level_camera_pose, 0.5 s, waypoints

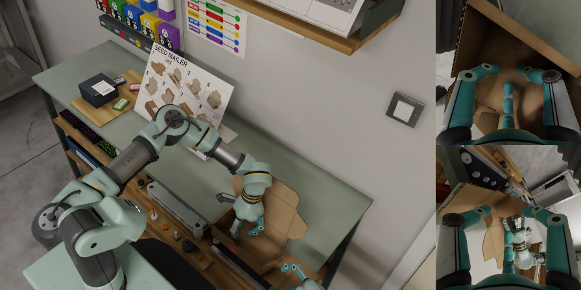R 182 1032 469, -47 59 66, -71 -69 12, 60, tips 0 -42 147, 31 18 146, -31 18 146. L 81 1085 667, -13 98 -14, -29 9 95, 33, tips 0 25 146, 21 -12 146, -21 -12 146. Base. Camera 1106, 0 72 69, 100 0 0
R545758367453559566429431512060t500500500i500500500m500500500 L520771417487598486471509595033t500500500i500500500m500500500 B500500500

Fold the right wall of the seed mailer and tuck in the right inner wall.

R545765364463566565452426547060t500504500i502501501m498501500 L520773416486598485471510595034t500501500m500499501
